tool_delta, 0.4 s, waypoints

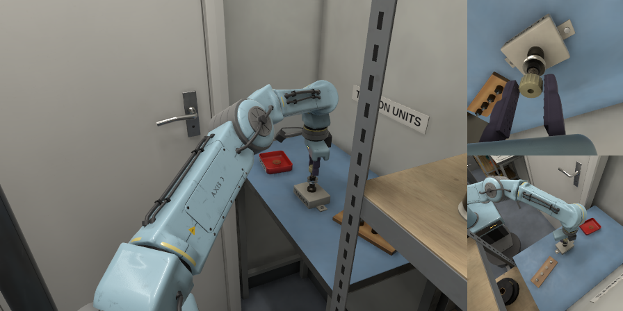R 198 503 831, -1 100 0, -3 0 100, 31. Camera 609, -2 49 87, 100 5 0

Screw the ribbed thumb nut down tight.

R511495500499500399500
